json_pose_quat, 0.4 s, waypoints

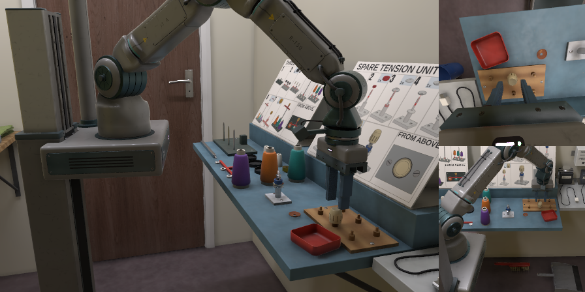R 546 -352 70, 0 1 -100, -17 99 1, 38. Base. Camera 255 -1034 365, 7 97 -25, 100 -7 -1
{"arm": {"position": [0.546, -0.352, 0.070], "rotation": [0.000, -0.084, 0.996, 0.004], "gripper": 0.038}, "base": [0.000, 0.000, 0.000]}

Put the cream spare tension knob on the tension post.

{"arm": {"position": [0.544, -0.351, 0.037], "rotation": [0.001, -0.084, 0.996, 0.003]}}
